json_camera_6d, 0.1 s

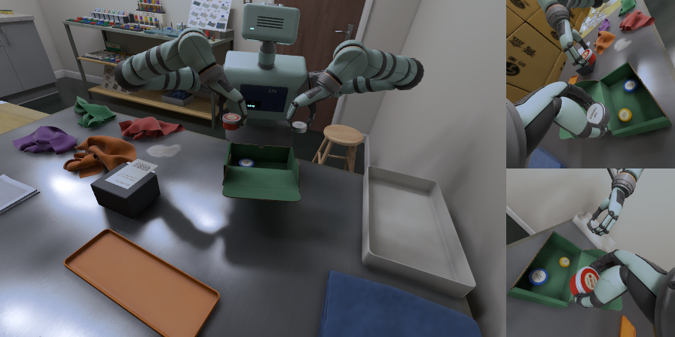R -60 -135 697, -6 80 60, 93 27 -26, 41, tips 12 12 104, 18 65 105, 4 65 105. L 130 -122 701, -7 80 59, 95 -13 30, 37, tips 14 -13 104, 18 -63 105, 3 -61 105. Base. Camera 509, 7 -80 -59
{"right": {"position": [-0.060, -0.135, 0.697], "rotation": [0.363, -0.537, 0.761, 0.929, 0.266, -0.256], "gripper": 0.041, "thumb": [0.012, 0.012, 0.104], "index": [0.018, 0.065, 0.105], "middle": [0.004, 0.065, 0.105]}, "left": {"position": [0.130, -0.122, 0.701], "rotation": [-0.317, -0.582, 0.749, 0.946, -0.134, 0.296], "gripper": 0.037, "thumb": [0.014, -0.013, 0.104], "index": [0.018, -0.063, 0.105], "middle": [0.003, -0.061, 0.105]}, "base": [0.000, 0.000, 0.000]}

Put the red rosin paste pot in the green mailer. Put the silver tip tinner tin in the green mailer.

{"right": {"position": [-0.057, -0.127, 0.700], "rotation": [0.331, -0.548, 0.768, 0.942, 0.247, -0.229], "gripper": 0.026, "thumb": [0.014, 0.026, 0.102], "index": [0.017, 0.056, 0.104], "middle": [0.004, 0.059, 0.104]}, "left": {"position": [0.125, -0.118, 0.708], "rotation": [-0.283, -0.589, 0.757, 0.956, -0.115, 0.269], "gripper": 0.022, "thumb": [0.015, -0.028, 0.102], "index": [0.018, -0.054, 0.103], "middle": [0.004, -0.056, 0.104]}, "base": [0.000, 0.000, 0.000]}
